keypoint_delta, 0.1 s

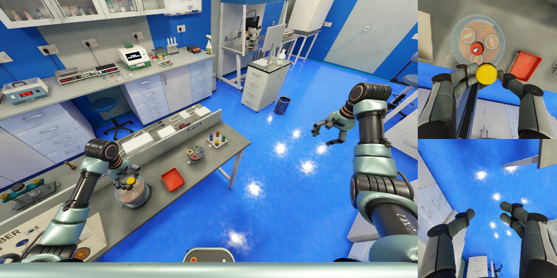R 526 476 432, 2 100 8, -46 -6 88, 45, tips 0 -31 146, 12 30 147, -12 31 147. L -363 612 288, 0 100 0, 63 0 78, 30, tips 0 24 145, 12 -23 146, -12 -23 146. Base. Head 0 48. Camera 808, 0 75 67, 100 0 0

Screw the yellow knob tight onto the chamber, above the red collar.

R500500500502500496498499503t500501500m500500500 L495504502491500490510500513t500491497i500508498m500508498 B500500500 E501500
